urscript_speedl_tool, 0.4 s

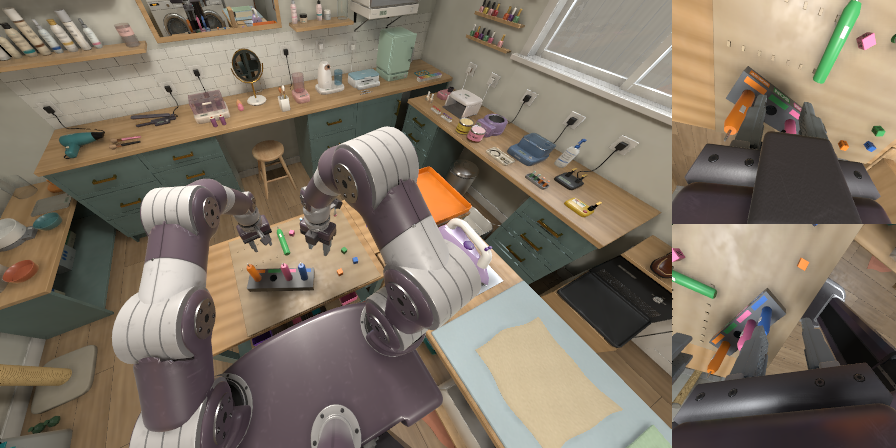R -53 626 359, -2 100 -6, 89 -1 -45, 44. L -269 705 417, -1 100 -1, 86 1 51, 44. Base. Camera 868, 0 81 58, 100 0 0

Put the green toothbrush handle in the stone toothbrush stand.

speedl(in_tool([0.080, 0.096, 0.008, 0.08, 0.12, 0.88]), a=5) # right
rq_move(136) # right
speedl(in_tool([0.088, 0.166, 0.161, 0.00, 0.00, 0.21]), a=5) # left
rq_move(136) # left
set_base([0.000, 0.000, 0.000])
